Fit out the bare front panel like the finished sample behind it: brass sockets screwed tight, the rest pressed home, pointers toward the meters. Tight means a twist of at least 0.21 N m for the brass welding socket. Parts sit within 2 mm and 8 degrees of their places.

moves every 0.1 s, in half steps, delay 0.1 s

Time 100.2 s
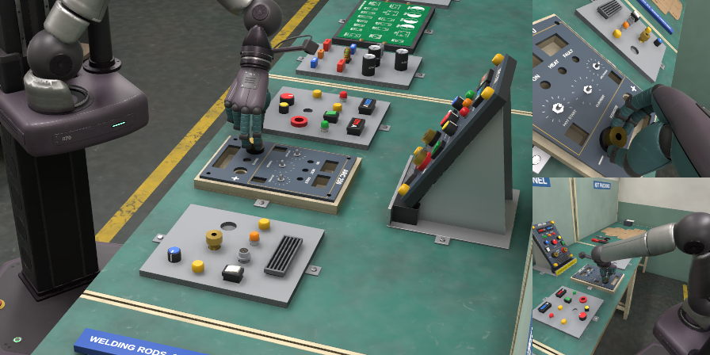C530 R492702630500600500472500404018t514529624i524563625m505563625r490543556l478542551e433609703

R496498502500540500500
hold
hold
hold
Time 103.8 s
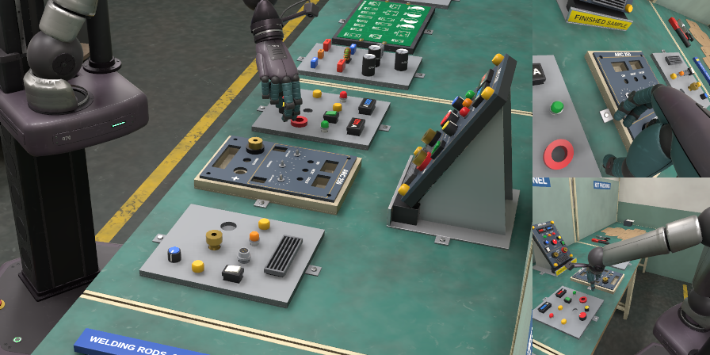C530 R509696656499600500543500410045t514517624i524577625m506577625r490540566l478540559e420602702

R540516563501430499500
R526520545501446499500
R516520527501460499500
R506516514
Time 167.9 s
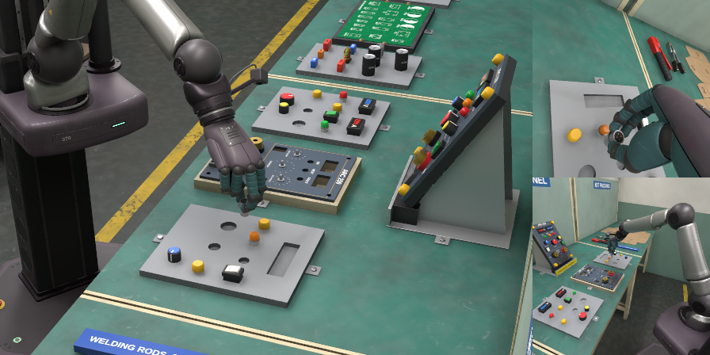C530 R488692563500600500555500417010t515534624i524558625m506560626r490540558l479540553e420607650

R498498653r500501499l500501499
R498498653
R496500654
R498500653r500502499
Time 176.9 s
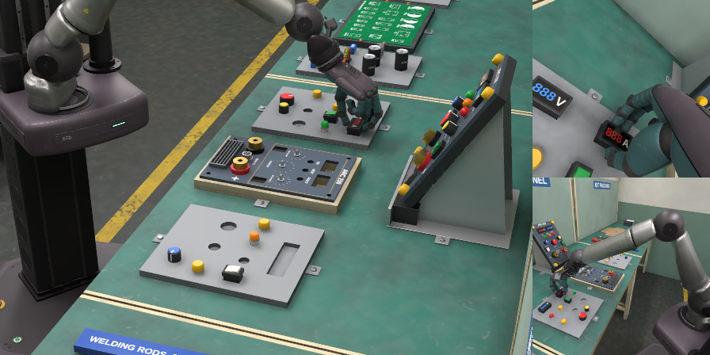C530 R544706657500600500594500467026t515525624i524567626m507567626r490540566l479539559e440612675

Rt500508498i499498499m500497498r500500497l500501498
Rt501513497i499497499m499496498l501500497
Rr500500497l501500497
R497494500t501510498m500496499r500500497l501500498
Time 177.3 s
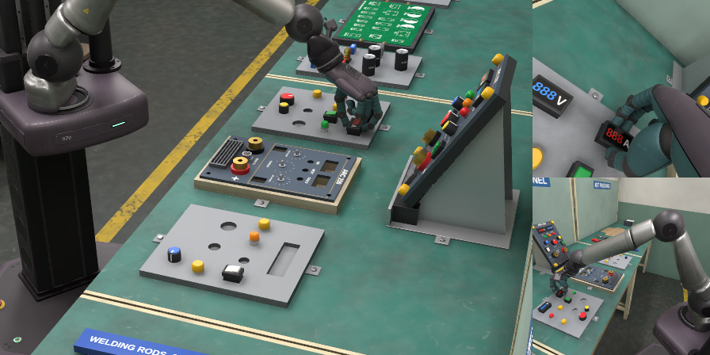C530 R544707657500600500594500467025t515526624i524566625m506566625r490540564l479539557e440612675

R497486500i499495499m500495499r500500497l500500498
R499470499r500500497l500500498
R496452493r500500497l500500498
R485442469
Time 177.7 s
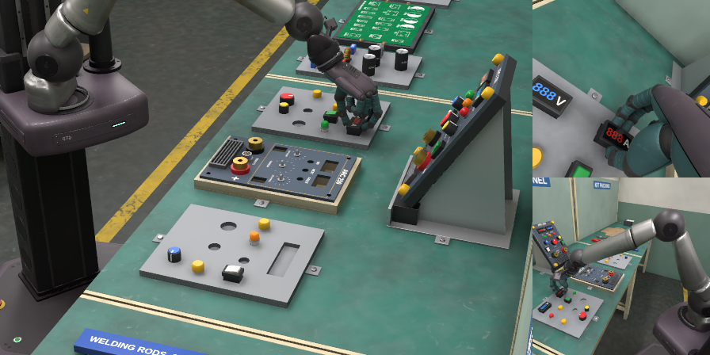C530 R544705657500600500594500467025t515527624i523566625m506566625r490540560l479539554e439611675

R475442440r500501497l500501498
R463456412
R457472392
R452486382
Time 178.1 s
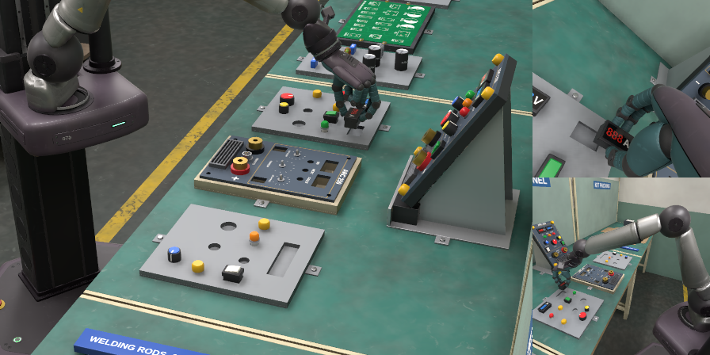C530 R540697648500600500594500467025t515527624i523566625m506566625r490541557l479540552e433608668

R451492378r499501499l500501499
R449496377
R449498380
R455506391t500510498r500502499l500501500
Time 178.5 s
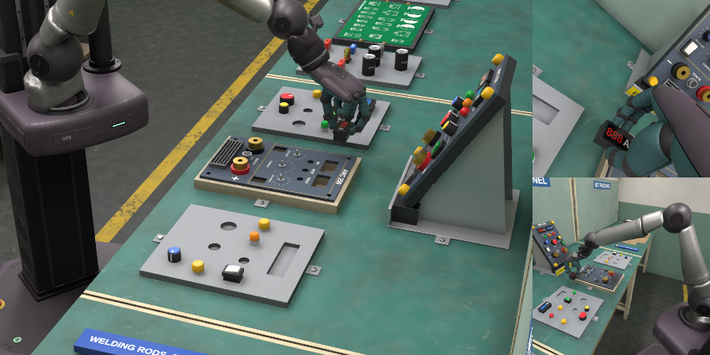C530 R533695628500600500594500467025t515527624i523566625m506566625r490542556l478541551e428608658

R463512412
R475520443
R485524469
R493520487
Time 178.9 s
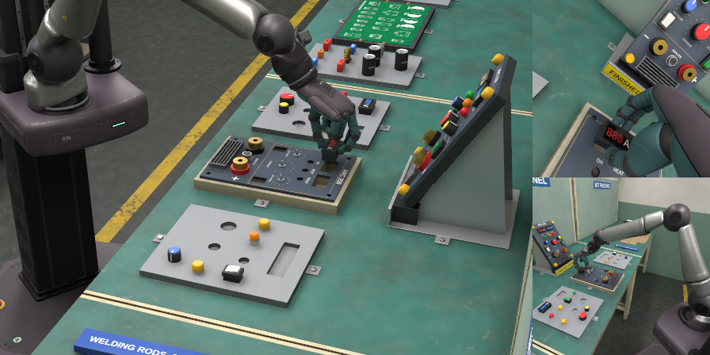C530 R528697615500600500594500467025t515527624i523566625m506566625r490543556l478542551e426609652

hold
hold
hold
hold
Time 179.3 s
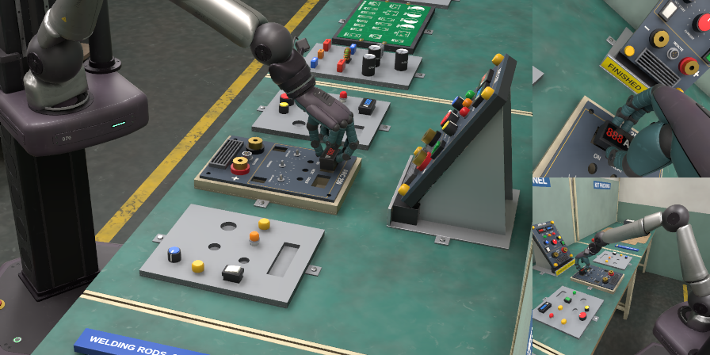C530 R527700614500600500594500467025t515527624i523566625m506566625r490543556l478542551e426610651

R497498503499500499500
R497500503500500497500
hold
R499504501500500497500
R499506501
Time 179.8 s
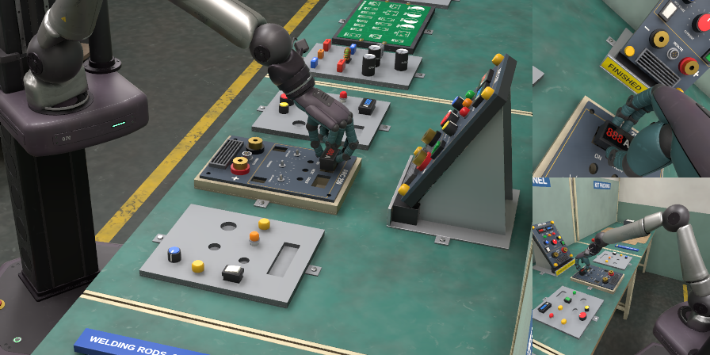C530 R527700614501600500594499467025t515527624i523566625m506566625r490543556l478542551e426610651

R497508500
R497508500
R497508500
R497506500
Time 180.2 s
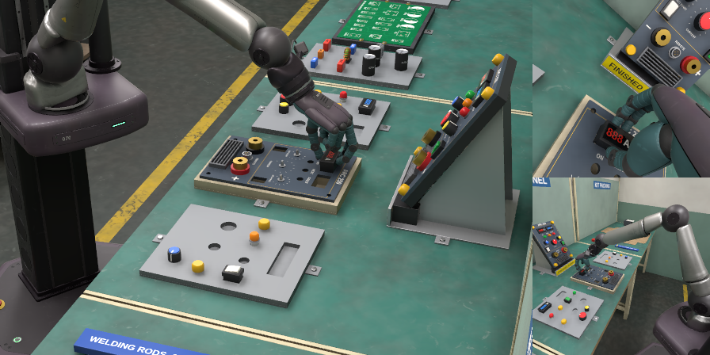C530 R527702614502600500594498467025t515527624i523566625m506566625r490543556l478542551e426610650

hold
hold
hold
R499504501
R499506501t500507499i500497499m500496499
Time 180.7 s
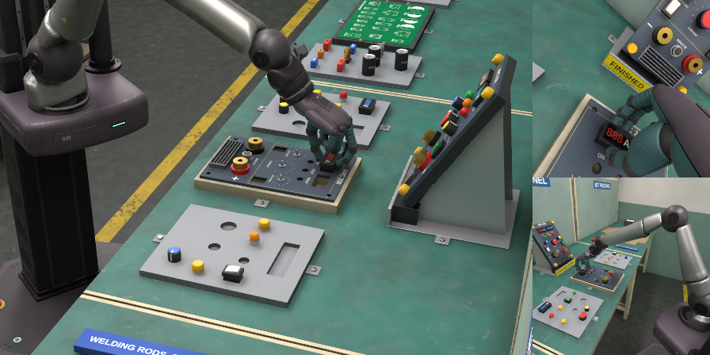C530 R527703614502600500594498467025t515527624i523566625m506566625r490543556l478542551e427610650

R499508501t500502500i500499500m500499500
R497504500t500499500i500501500m500501500
Rt500497500i500503500m500503500
Rt500497500i500504500m500504500
